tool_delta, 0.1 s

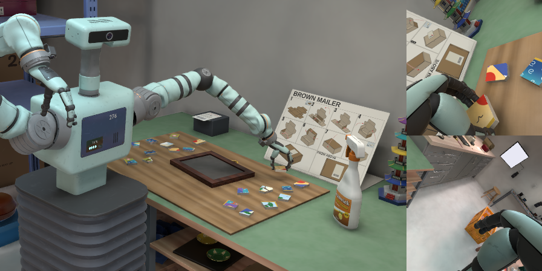R -308 369 1178, 0 100 0, 79 0 -61, 81, tips 13 -10 103, 18 89 104, 3 90 105. L 349 812 2051, 0 100 0, -100 0 -7, 42, tips 13 -11 104, 18 -64 105, 4 -66 105. Base. Camera 874, 2 32 95, 100 -5 0

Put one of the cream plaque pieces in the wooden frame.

R500500500500500500500 L499507499500500519485t501489499i500507499m500505499 B500500500
